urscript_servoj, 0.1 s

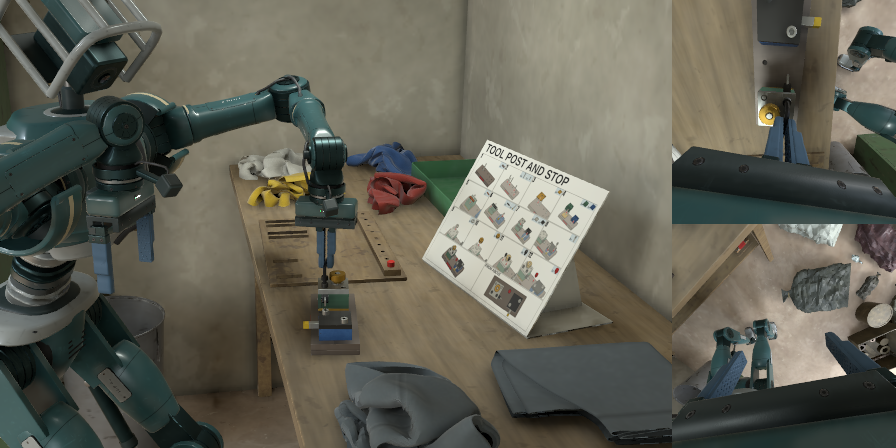R joints 135 81 -102 127 -64 111 -130, 289 -331 1059, 0 0 -100, 0 -100 0, 110. L joints 104 36 -106 103 -80 81 -20, 452 137 910, 0 -1 -100, -99 -11 0, 5. Torso joints 329. Base. Camera 857 -1369 1519, -24 92 -32, 97 25 0
servoj([2.3581, 1.4179, -1.7755, 2.2213, -1.1095, 1.9452, -2.2616]) # right
rq_move(0) # right
servoj([1.8168, 0.6319, -1.8417, 1.7901, -1.3968, 1.4060, -0.3422]) # left
rq_move(243) # left
set_torso([0.329])
set_base([0.000, 0.000, 0.0000])

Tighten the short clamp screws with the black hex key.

servoj([2.3579, 1.4174, -1.7756, 2.2201, -1.1096, 1.9453, -2.2623]) # right
servoj([1.8025, 0.6324, -1.8308, 1.7780, -1.4019, 1.4050, -0.4824]) # left
rq_move(244) # left
set_base([0.000, 0.000, -0.0002])
